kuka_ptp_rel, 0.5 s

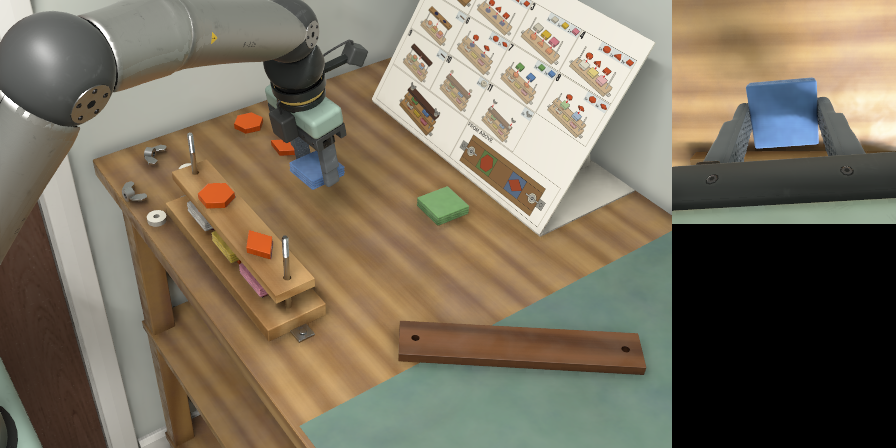R joints 23 31 45 93 -28 56 25, 603 85 922, 18 2 -98, 8 -100 0, 55. Torso joints 397. Camera 90 -766 1662, 41 64 -65, 84 -54 0

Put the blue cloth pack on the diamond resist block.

PTP_REL {A1 19.38, A2 -19.27, A3 6.36, A4 19.42, A5 15.02, A6 -5.80, A7 -11.66}
GRIP(44.8)
